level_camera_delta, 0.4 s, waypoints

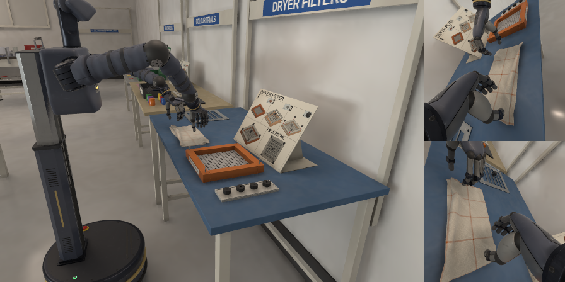R -77 450 1380, 3 100 3, 31 -3 95, 50, tips 15 14 124, 21 79 126, 4 79 125, -13 80 121, -27 82 110. L -215 449 1552, 4 100 -1, -84 4 55, 50, tips 15 -14 124, 21 -79 125, 4 -79 125, -12 -80 122, -28 -81 109. Base. Camera 1388, 0 36 93, 100 0 0

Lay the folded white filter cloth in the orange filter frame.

R508499562496448502501t500500500i500500499r500500501l499499500 L522499445502552504501t500500500m500499500l500501501 B500500500
